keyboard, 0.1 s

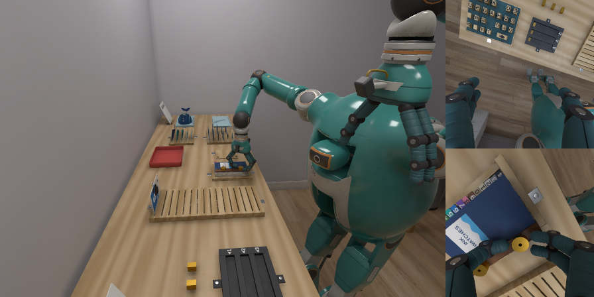R 84 536 997, 2 100 0, 88 -2 -47, 31, tips 0 -25 129, 12 23 130, -12 24 131. L 266 173 381, 0 100 0, -34 0 94, 126, tips 0 75 145, 12 -74 147, -12 -74 147. Base. Camera 580, 0 40 92, 100 0 0

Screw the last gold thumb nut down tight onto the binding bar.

R> r2
